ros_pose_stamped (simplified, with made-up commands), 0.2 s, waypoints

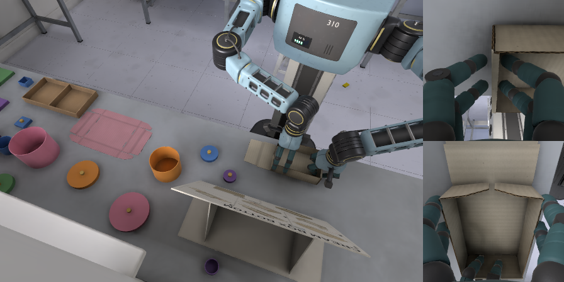R 417 88 45, 0 0 -100, -97 -25 0, 109, tips 19 -65 131, 19 61 132, -19 60 132, -19 -65 131. L 394 219 31, -24 -6 -97, 24 -97 0, 14, tips 18 16 131, 19 -15 131, -19 -14 131, -19 15 131. Base. Camera 930 138 781, -46 -32 -82, -56 83 -1
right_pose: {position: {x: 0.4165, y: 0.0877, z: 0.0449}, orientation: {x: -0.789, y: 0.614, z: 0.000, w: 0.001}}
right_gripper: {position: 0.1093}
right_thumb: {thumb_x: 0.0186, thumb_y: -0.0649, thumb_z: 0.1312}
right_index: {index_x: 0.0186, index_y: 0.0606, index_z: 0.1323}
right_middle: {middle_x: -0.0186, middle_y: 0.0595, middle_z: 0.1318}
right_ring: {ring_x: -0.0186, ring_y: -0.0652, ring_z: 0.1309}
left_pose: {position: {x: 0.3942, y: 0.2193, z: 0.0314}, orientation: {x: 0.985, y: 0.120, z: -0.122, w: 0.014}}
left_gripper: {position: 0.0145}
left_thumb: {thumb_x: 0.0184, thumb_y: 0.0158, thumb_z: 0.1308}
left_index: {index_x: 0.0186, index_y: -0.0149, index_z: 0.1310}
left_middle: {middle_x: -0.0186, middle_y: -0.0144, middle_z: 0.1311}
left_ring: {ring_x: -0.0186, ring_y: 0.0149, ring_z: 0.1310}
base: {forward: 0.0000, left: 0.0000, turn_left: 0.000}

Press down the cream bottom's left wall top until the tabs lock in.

right_pose: {position: {x: 0.4166, y: 0.0878, z: 0.0442}, orientation: {x: -0.789, y: 0.614, z: 0.000, w: 0.001}}
right_gripper: {position: 0.0944}
right_thumb: {thumb_x: 0.0187, thumb_y: -0.0542, thumb_z: 0.1345}
right_index: {index_x: 0.0186, index_y: 0.0463, index_z: 0.1355}
right_middle: {middle_x: -0.0186, middle_y: 0.0407, middle_z: 0.1355}
right_ring: {ring_x: -0.0186, ring_y: -0.0472, ring_z: 0.1359}
left_pose: {position: {x: 0.3937, y: 0.2199, z: 0.0303}, orientation: {x: 0.985, y: 0.120, z: -0.122, w: 0.014}}
left_gripper: {position: 0.0063}
left_thumb: {thumb_x: 0.0184, thumb_y: 0.0118, thumb_z: 0.1308}
left_index: {index_x: 0.0186, index_y: -0.0099, index_z: 0.1310}
left_middle: {middle_x: -0.0186, middle_y: -0.0094, middle_z: 0.1311}
left_ring: {ring_x: -0.0186, ring_y: 0.0099, ring_z: 0.1310}
base: {forward: 0.0001, left: -0.0001, turn_left: 0.000}
